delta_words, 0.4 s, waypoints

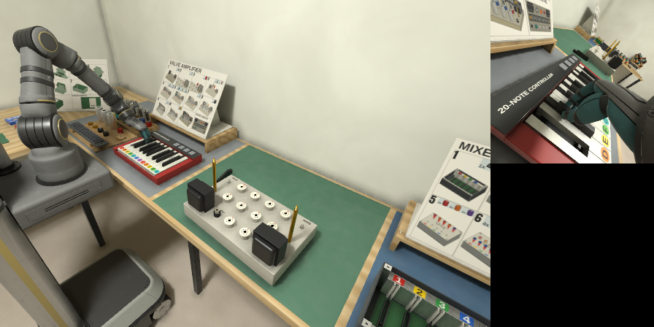R -422 553 989, 15 98 13, 79 -4 -61, 6, tips 13 32 105, 18 50 105, 3 50 107. Base. Camera 610, 3 56 83, 100 -5 0

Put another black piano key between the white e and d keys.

R right 0 open 5t500498499i500503500m500502501
